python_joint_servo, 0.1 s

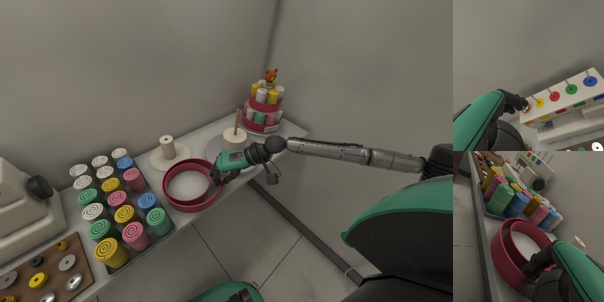R joints 43 73 -61 114 105 -34 -50, 426 -169 33, 9 21 -97, 39 89 23, 0, tips 15 40 124, 23 53 125, 6 53 125, -10 40 65, -22 39 59. L joints 113 105 -71 133 79 -97 54, 352 417 339, 1 0 -100, -86 -51 -1, 96, tips 15 12 123, 21 -106 124, 4 -106 125, -13 -107 122, -28 -104 102. Torso joints 239. Base. Head -24 39. Camera 135 -35 511, 62 -32 -72, -40 -91 5
right.servo_j([0.758, 1.268, -1.062, 1.989, 1.827, -0.589, -0.870])
right.gripper.move(0.000)
right.move_thumb(0.015, 0.040, 0.124)
right.move_index(0.023, 0.053, 0.125)
right.move_middle(0.006, 0.053, 0.125)
right.move_ring(-0.010, 0.040, 0.065)
right.move_little(-0.022, 0.039, 0.059)
left.servo_j([1.980, 1.832, -1.236, 2.326, 1.381, -1.694, 0.940])
left.gripper.move(0.096)
left.move_thumb(0.015, 0.012, 0.123)
left.move_index(0.021, -0.106, 0.124)
left.move_middle(0.004, -0.106, 0.125)
left.move_ring(-0.013, -0.107, 0.122)
left.move_little(-0.028, -0.104, 0.102)
torso.move(0.239)
base.move(0.000, 0.000, 0.000)
head.move(-0.417, 0.681)

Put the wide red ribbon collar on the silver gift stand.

right.servo_j([0.761, 1.273, -1.059, 1.995, 1.827, -0.593, -0.863])
right.move_thumb(0.018, 0.060, 0.116)
right.move_index(0.022, 0.045, 0.122)
right.move_middle(0.006, 0.044, 0.120)
right.move_ring(-0.010, 0.040, 0.062)
right.move_little(-0.021, 0.040, 0.056)
